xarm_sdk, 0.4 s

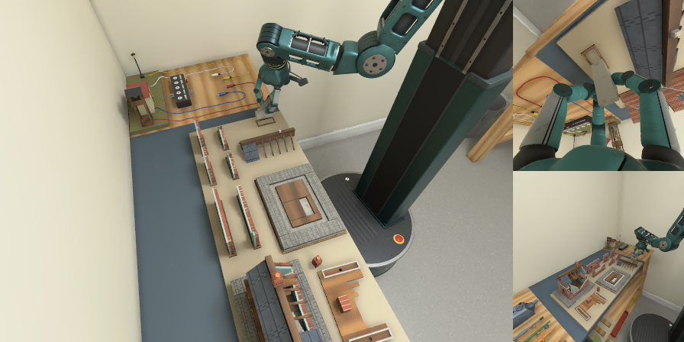R 373 -266 88, 28 -7 -96, 91 35 24, 9, tips 0 -4 148, 26 15 152, -4 2 151. Base. Camera 707 403 705, -24 -55 -80, -90 44 -4
arm.set_servo_cartesian([372.8, -265.7, 88.2, 166.2, 9.0, 108.9])
arm.set_gripper_position(53)
arm.move_thumb(0.0, -3.9, 147.5)
arm.move_index(26.2, 15.1, 152.4)
arm.move_middle(-4.0, 2.3, 150.6)
base.move(0.0, 0.0, 0.0)

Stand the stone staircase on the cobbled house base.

arm.set_servo_cartesian([402.0, -231.1, 110.0, 155.8, 14.4, 98.5])
arm.set_gripper_position(70)
arm.move_thumb(0.0, 9.9, 138.5)
arm.move_index(-7.1, -4.0, 132.2)
arm.move_middle(22.0, -12.7, 126.7)
base.move(-0.1, 0.0, 0.0)
